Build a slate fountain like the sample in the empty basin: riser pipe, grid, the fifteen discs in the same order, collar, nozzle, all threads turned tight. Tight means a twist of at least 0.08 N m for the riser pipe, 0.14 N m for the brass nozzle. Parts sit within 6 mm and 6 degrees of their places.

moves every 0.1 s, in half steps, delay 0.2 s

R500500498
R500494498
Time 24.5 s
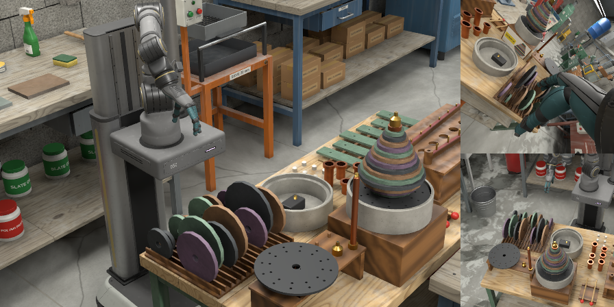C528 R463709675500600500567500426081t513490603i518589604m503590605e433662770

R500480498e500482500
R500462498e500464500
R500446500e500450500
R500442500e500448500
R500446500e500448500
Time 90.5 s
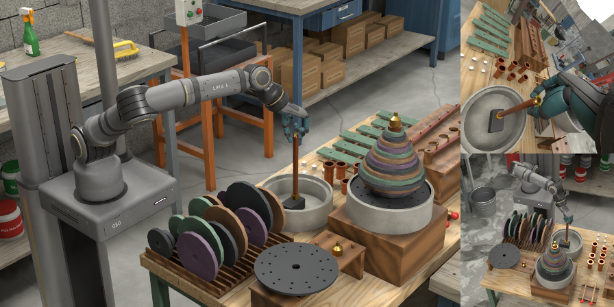C528 R536717667500600499599500515008t506525605i521552606m505538559e438674630

Rt512516497i493483494
Rt514510498i494488495
Rt513510497i494488495
Rt512511496i493488494
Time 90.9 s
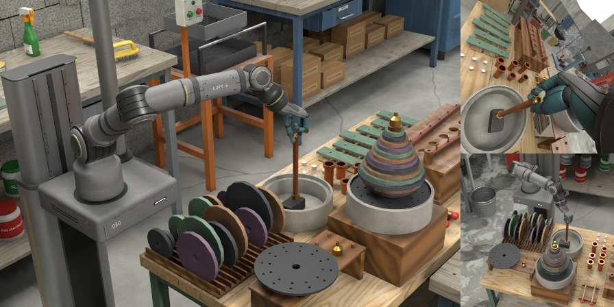C528 R536717667500600499599500515000t505531605i523544606m505538559e438674630

Rt512513495i496487494
Rt511516494
hold
Rt508518493i498484493
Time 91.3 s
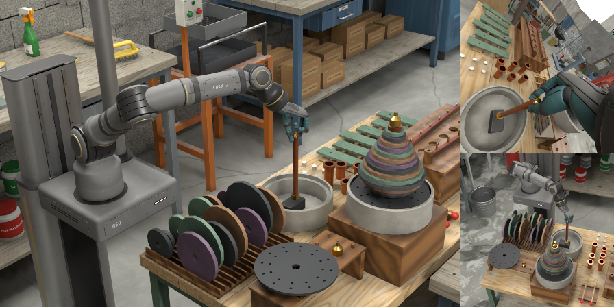C528 R536717667500600499599500515002t510528605i517547606m505538559e438674630

Rt507518493
Ri497483493
Rt502499500i493502500
Rt502496500i492506500
Rt502494500i492507500
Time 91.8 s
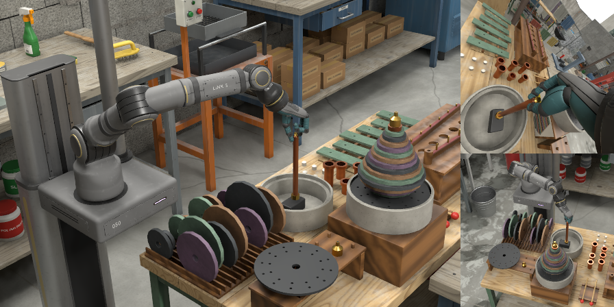C528 R536717667500600499599500515001t512529605i522546606m505538559e438674630

Rt498496499i498503499
Rt493499499i505501499
Rt489503500i509497500
Rt490505500i510495500
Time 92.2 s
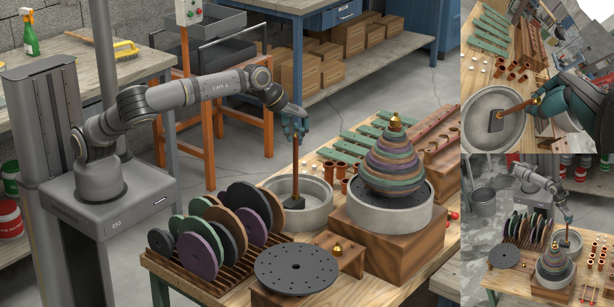C528 R536717667500600499599500515009t511524604i515553606m505538559e438674630

Rt496507500i505494500
Rt504511499i498489498
Rt511515498i493484495
Rt512515496i493484493
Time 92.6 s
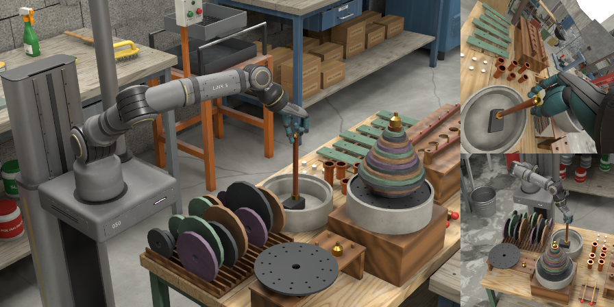C528 R536717667500600499599500515001t503529604i524548606m505538559e438674630

Rt514510498i495488495
Rt514511497
Rt514512496
Rt512514495i497486494
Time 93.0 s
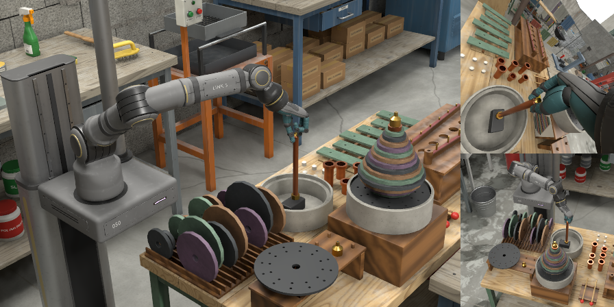C528 R536717667500600499599500515000t506530605i519546606m505538559e438674630

Rt511516494i497484493
Rt510517493i497483492
hold
Rt508518493
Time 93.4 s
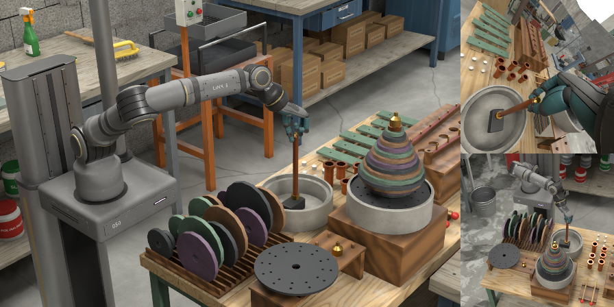C528 R536717667500600499599500515001t510529605i520548607m505538559e438674630

hold
Rt503497500i491504500
Rt503494500i491507500
Rt502495500i493505500
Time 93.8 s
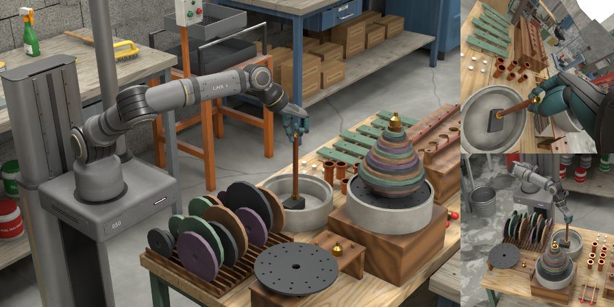C528 R536717667500600499599500515001t511529605i521548606m505538559e438674630

Rt497497500i502502500
Rt491501500i508498500
Rt489504500i511496500
Rt492506500i507494499
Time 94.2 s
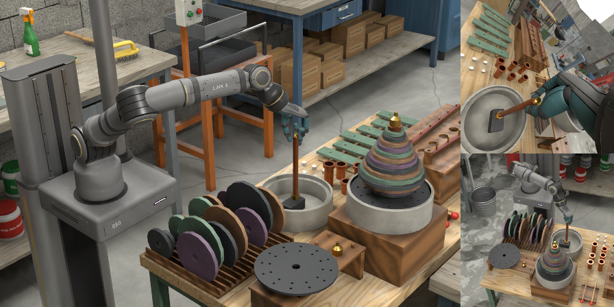C528 R536717667500600499599500515010t511524605i515553607m505538559e438674630

Rt501509499i501491498
Rt509514498i495486496
Rt513516496i493483494
Rt514510498i495488496
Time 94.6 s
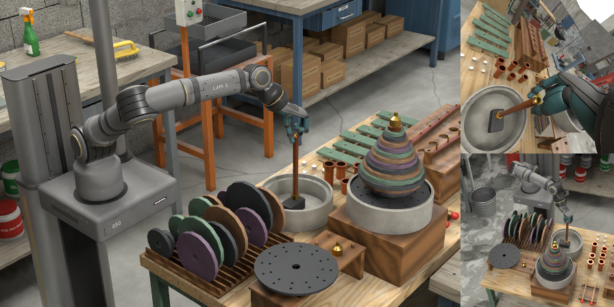C528 R536717667500600499599500515000t504530605i523546605m505538559e438674630

Ri494488495
Rt513511497i494487494
Rt512513495i495486493
Rt511515494i497485493
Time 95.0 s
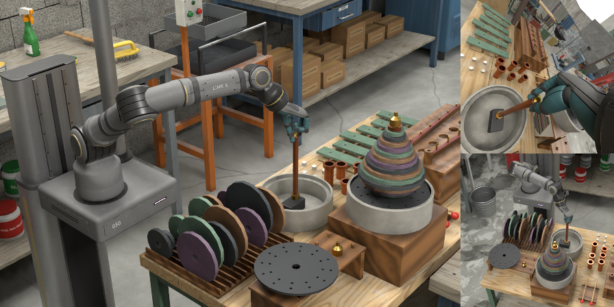C528 R536717667500600499599500515000t507530605i520546606m505538559e438674630

Rt510517493i496484492
hold
Rt510518493
hold
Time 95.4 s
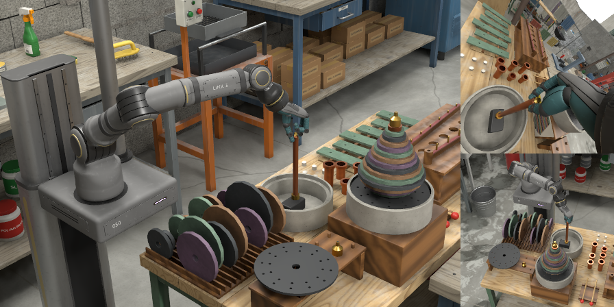C528 R536717667500600499599500515001t509529605i520547606m505538559e438674630

Rt505514495i495487495
Rt505504498i494497498
Rt506495500i494505500
Rt506495500i498505500
Rt503496500
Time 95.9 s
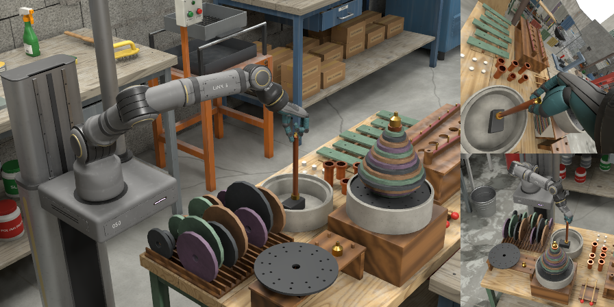C528 R536717667500600500599500515003t509528604i515549606m505538559e438674630

Rt500498500
hold
hold
Rm500500501
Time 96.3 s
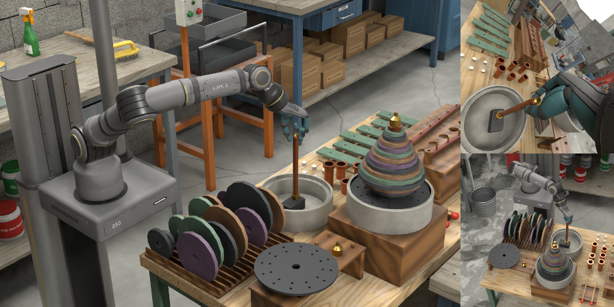C528 R536717667500600499599500515010t514523604i513554606m505538559e438674630

Rt499501500i500501499m500499503
hold
Rt499503500i500493499m500499503
Rt499505500i500495500m500499501
Rt500505500i501495500
Rt500505500i500500499
Rt501504499i501493498
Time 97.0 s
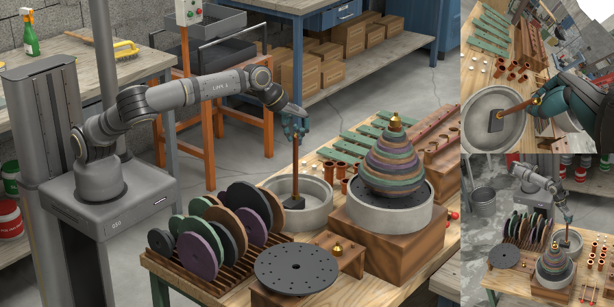C528 R536717667500600499599500515006t513526604i513551606m505537562e438674630

Rt501509497i502487496m500500498
Rt501514494i503481493m500500497
Rt501515494
Ri503482493m500500497
hold
Rm500500497
hold
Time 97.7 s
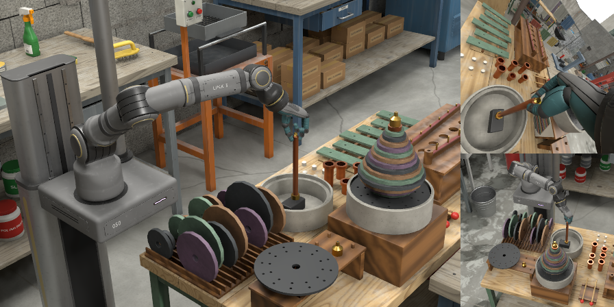C528 R536717667500600499599500515003t513528604i513550606m505537558e438674630

hold
Rt501515495m500500498
hold
hold
Rm500500498
hold
hold
Rm500501499
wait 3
Rt501514495i502486495m500500501
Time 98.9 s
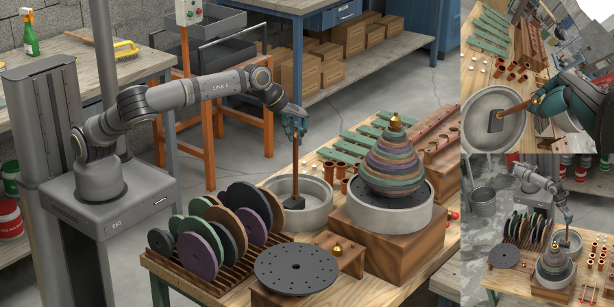C528 R536717667500600499599500515004t513528604i513550606m505538553e438674630

Rt500500499i500500499
Rt500495500i501505500m500500502
Rt496496500i503504500m500500502
Rt492499500i507501500m500500502
Rt490503500i510497500m500500502
Rt491505500i509495500
Rt498507500i503493499m500500502
